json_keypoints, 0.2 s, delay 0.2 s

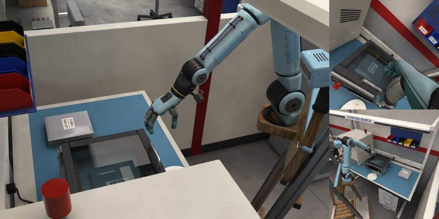R 563 329 1232, 0 1 -100, 71 70 1, 70, tips 15 4 124, 21 89 125, 4 89 125, -12 90 122, -27 91 108. Camera 185 1244 2016, 31 -75 -58, -91 -41 5
{"arm": {"points": [563.1, 328.4, 1352.0, 531.3, 297.3, 1231.8, 595.4, 360.8, 1232.2], "thumb": [15.3, 3.8, 124.4], "index": [21.3, 88.8, 125.2], "middle": [3.8, 89.2, 125.1], "ring": [-12.4, 89.8, 121.7], "little": [-27.3, 91.3, 108.3]}}

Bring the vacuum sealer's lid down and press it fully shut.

{"arm": {"points": [561.3, 327.9, 1360.4, 529.0, 296.4, 1240.3, 593.3, 360.2, 1240.5], "thumb": [15.6, 3.1, 124.2], "index": [21.2, 89.4, 125.1], "middle": [3.8, 89.7, 125.1], "ring": [-12.3, 90.0, 121.7], "little": [-27.4, 92.0, 108.5]}}
